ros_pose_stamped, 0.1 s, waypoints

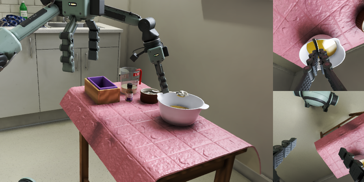R 474 85 288, 0 0 -100, 0 100 0, 116. L 625 477 130, 35 1 -94, -30 95 -10, 6. Camera 736 -458 444, -21 92 -34, 97 25 7
right_pose: {position: {x: 0.4737, y: 0.0851, z: 0.2880}, orientation: {x: 0.000, y: 1.000, z: 0.000, w: 0.001}}
right_gripper: {position: 0.1160}
left_pose: {position: {x: 0.6252, y: 0.4771, z: 0.1296}, orientation: {x: -0.157, y: 0.971, z: -0.022, w: 0.178}}
left_gripper: {position: 0.0056}

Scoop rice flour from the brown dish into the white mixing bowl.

right_pose: {position: {x: 0.4737, y: 0.0850, z: 0.2880}, orientation: {x: 0.000, y: 1.000, z: 0.001, w: 0.000}}
left_pose: {position: {x: 0.6298, y: 0.4753, z: 0.1308}, orientation: {x: -0.122, y: 0.984, z: 0.062, w: 0.113}}
left_gripper: {position: 0.0000}
